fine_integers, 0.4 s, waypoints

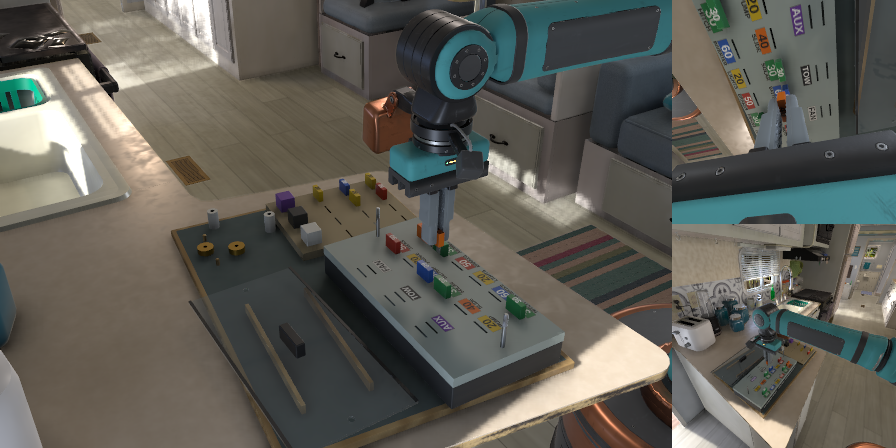R 713 -234 139, -1 -1 -100, 94 -33 0, 7. Camera 1342 208 608, -61 -60 -51, -69 73 -3
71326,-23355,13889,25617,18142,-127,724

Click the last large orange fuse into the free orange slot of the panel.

73222,-17585,9183,25572,18273,9,24
